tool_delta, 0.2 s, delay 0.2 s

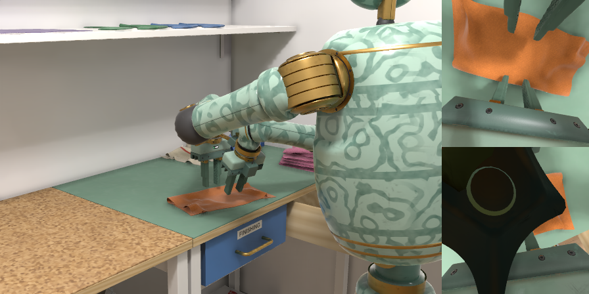R 37 467 1399, -24 90 35, 82 -1 58, 29. L -27 470 1472, 1 100 0, -79 1 -61, 29. Base. Camera 1312, 0 24 97, 100 0 0

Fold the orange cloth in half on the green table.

R499497501500500500500 L500497502500500505500 B500500500
